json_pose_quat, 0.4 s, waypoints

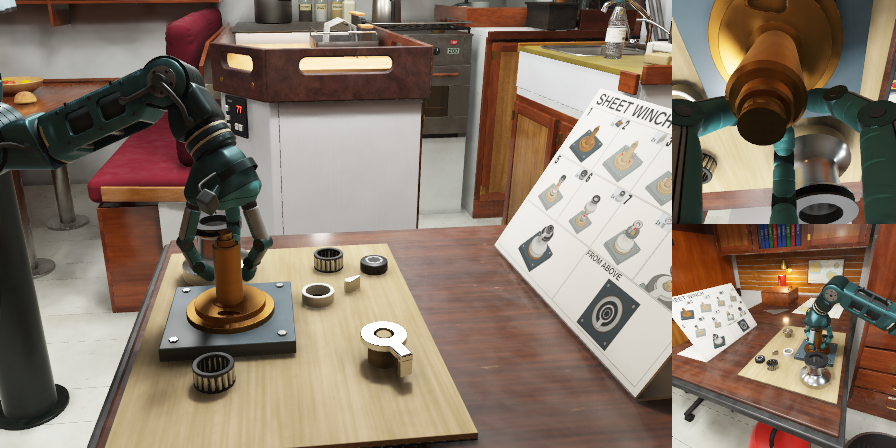R 445 -27 71, 0 -1 -100, -88 47 0, 31, tips 0 -28 152, 23 13 152, -15 8 149. Base. Camera 630 -761 417, -5 93 -36, 100 6 -1
{"arm": {"position": [0.445, -0.027, 0.071], "rotation": [0.001, 0.517, -0.856, 0.003], "gripper": 0.031, "thumb": [0.000, -0.028, 0.152], "index": [0.023, 0.013, 0.152], "middle": [-0.015, 0.008, 0.149]}, "base": [0.000, 0.000, 0.000]}

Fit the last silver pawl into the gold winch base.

{"arm": {"position": [0.485, 0.002, 0.101], "rotation": [-0.001, 0.500, -0.866, 0.004], "gripper": 0.041, "thumb": [0.000, -0.029, 0.152], "index": [0.025, 0.015, 0.152], "middle": [-0.025, 0.014, 0.152]}}
